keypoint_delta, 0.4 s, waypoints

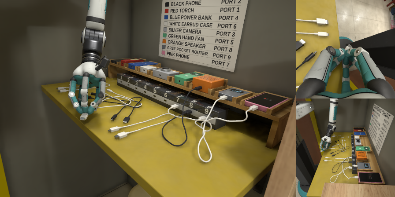R -172 248 564, 4 77 -64, -97 19 17, 8, tips 0 -13 145, 8 -3 143, 7 9 146, -5 10 145, -9 -5 144. Base. Camera 300, 2 34 94, 100 -5 0

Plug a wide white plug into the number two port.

R484490522539501516554498502t500504497i498502499m495494496r502494497l505503497 B500500500
